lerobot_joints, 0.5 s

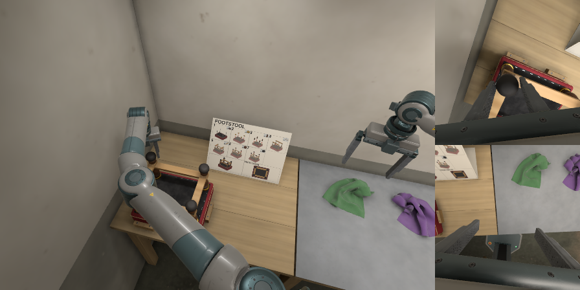R joints 113 10 -90 80 -69 97 -108, 603 32 516, 0 0 -100, 0 -100 0, 128. L joints 80 77 -83 45 -89 86 10, 468 859 253, 0 0 -100, 68 -74 0, 56. Torso joints 841. Base. Camera -44 301 1176, 59 25 -76, 42 -91 3
{"right_j1.pos": 112.7, "right_j2.pos": 9.5, "right_j3.pos": -90.0, "right_j4.pos": 79.9, "right_j5.pos": -68.6, "right_j6.pos": 97.4, "right_j7.pos": -108.1, "right_grip.pos": 100, "left_j1.pos": 79.9, "left_j2.pos": 77.2, "left_j3.pos": -83.2, "left_j4.pos": 45.1, "left_j5.pos": -89.2, "left_j6.pos": 86.0, "left_j7.pos": 10.4, "left_grip.pos": 44, "t1.pos": 841.2, "forward.pos": 0.0, "left.pos": 0.0, "turn_left.pos": 0.0}

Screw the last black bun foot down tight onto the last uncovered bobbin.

{"right_j1.pos": 112.7, "right_j2.pos": 9.5, "right_j3.pos": -90.0, "right_j4.pos": 80.0, "right_j5.pos": -68.6, "right_j6.pos": 97.4, "right_j7.pos": -108.1, "right_grip.pos": 100, "left_j1.pos": 78.6, "left_j2.pos": 77.2, "left_j3.pos": -81.4, "left_j4.pos": 45.3, "left_j5.pos": -89.7, "left_j6.pos": 86.1, "left_j7.pos": 75.8, "left_grip.pos": 44, "t1.pos": 841.2, "forward.pos": 0.0, "left.pos": -0.1, "turn_left.pos": 0.0}
